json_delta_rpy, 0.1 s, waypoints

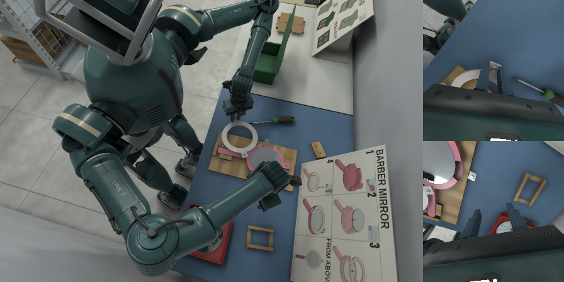R 485 -92 134, 0 0 -100, 76 -65 0, 52. L 281 205 45, 0 0 -100, 68 73 0, 17. Base. Camera 428 -308 856, -20 40 -89, 89 46 1

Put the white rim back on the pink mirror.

{"right": {"position": {"x": 0.7, "y": -0.6, "z": 0.9}, "rotation": {"roll": -0.2, "pitch": 0.0, "yaw": -0.1}}, "left": {"position": {"x": 0.0, "y": 0.0, "z": -1.2}, "rotation": {"roll": -0.1, "pitch": 0.0, "yaw": -0.2}}, "base": {"forward": -0.3, "left": 0.2, "turn_left": 0.0}}
